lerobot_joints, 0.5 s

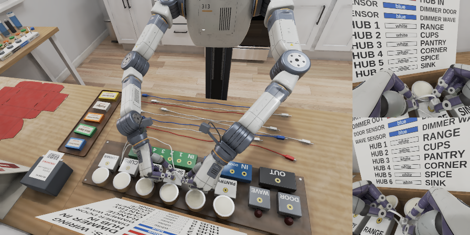R joints 63 20 -58 49 87 -40 27, 767 -68 870, -3 74 -67, 100 -2 -7, 2, tips 13 32 126, 17 54 126, 7 45 63, -10 43 56, -22 42 51. L joints 72 12 -79 44 91 -31 33, 773 -14 873, -1 -67 -74, -100 2 0, 0, tips 16 -43 126, 18 -53 126, 7 -45 63, -10 -42 57, -22 -42 51. Torso joints 653. Base. Camera 1011 91 1485, -61 -25 -75, -25 96 -12
{"right_j1.pos": 62.9, "right_j2.pos": 19.8, "right_j3.pos": -57.5, "right_j4.pos": 48.7, "right_j5.pos": 86.7, "right_j6.pos": -40.2, "right_j7.pos": 27.1, "right_grip.pos": 2, "right_thumb_x.pos": 13.2, "right_thumb_y.pos": 32.0, "right_thumb_z.pos": 125.8, "right_index_x.pos": 16.5, "right_index_y.pos": 53.9, "right_index_z.pos": 126.2, "right_middle_x.pos": 6.8, "right_middle_y.pos": 44.8, "right_middle_z.pos": 62.8, "right_ring_x.pos": -10.1, "right_ring_y.pos": 43.4, "right_ring_z.pos": 56.0, "right_little_x.pos": -21.8, "right_little_y.pos": 41.9, "right_little_z.pos": 51.0, "left_j1.pos": 72.3, "left_j2.pos": 12.2, "left_j3.pos": -78.8, "left_j4.pos": 44.2, "left_j5.pos": 91.0, "left_j6.pos": -30.9, "left_j7.pos": 33.3, "left_grip.pos": 0, "left_thumb_x.pos": 15.7, "left_thumb_y.pos": -43.3, "left_thumb_z.pos": 125.5, "left_index_x.pos": 17.8, "left_index_y.pos": -53.3, "left_index_z.pos": 126.3, "left_middle_x.pos": 6.6, "left_middle_y.pos": -44.9, "left_middle_z.pos": 62.8, "left_ring_x.pos": -10.3, "left_ring_y.pos": -41.6, "left_ring_z.pos": 56.5, "left_little_x.pos": -21.8, "left_little_y.pos": -41.7, "left_little_z.pos": 51.1, "t1.pos": 652.7, "forward.pos": 0.0, "left.pos": 0.0, "turn_left.pos": 0.0}

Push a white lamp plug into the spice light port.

{"right_j1.pos": 62.7, "right_j2.pos": 19.7, "right_j3.pos": -57.4, "right_j4.pos": 48.3, "right_j5.pos": 86.8, "right_j6.pos": -40.0, "right_j7.pos": 26.7, "right_grip.pos": 0, "right_thumb_x.pos": 17.1, "right_thumb_y.pos": 60.7, "right_thumb_z.pos": 114.8, "right_index_x.pos": 21.2, "right_index_y.pos": 30.1, "right_index_z.pos": 115.4, "right_middle_x.pos": 6.8, "right_middle_y.pos": 44.8, "right_middle_z.pos": 62.7, "right_ring_x.pos": -10.2, "right_ring_y.pos": 43.2, "right_ring_z.pos": 55.5, "right_little_x.pos": -22.1, "right_little_y.pos": 41.8, "right_little_z.pos": 51.3, "left_j1.pos": 72.3, "left_j2.pos": 12.1, "left_j3.pos": -78.6, "left_j4.pos": 43.8, "left_j5.pos": 91.2, "left_j6.pos": -31.0, "left_j7.pos": 32.9, "left_grip.pos": 0, "left_thumb_x.pos": 16.0, "left_thumb_y.pos": -60.1, "left_thumb_z.pos": 119.7, "left_index_x.pos": 19.1, "left_index_y.pos": -38.9, "left_index_z.pos": 121.1, "left_middle_x.pos": 6.6, "left_middle_y.pos": -44.7, "left_middle_z.pos": 62.5, "left_ring_x.pos": -10.1, "left_ring_y.pos": -43.4, "left_ring_z.pos": 55.7, "left_little_x.pos": -21.4, "left_little_y.pos": -41.2, "left_little_z.pos": 51.5, "t1.pos": 652.7, "forward.pos": 0.0, "left.pos": 0.0, "turn_left.pos": 0.0}
